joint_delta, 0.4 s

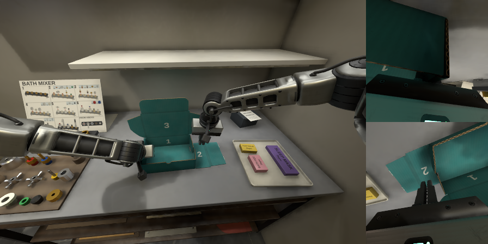R joints 103 35 -120 99 -89 60 -109, 481 -146 894, 15 5 -99, 14 99 7, 4. L joints 92 28 -126 105 -144 56 -75, 508 113 828, 60 -2 -80, 2 100 0, 9. Torso joints 408. Base. Head -8 38. Camera 125 -12 1294, 78 -11 -62, -14 -99 0

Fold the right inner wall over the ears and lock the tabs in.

R447638527431624516304496 L491520504508470481518491 B500500500
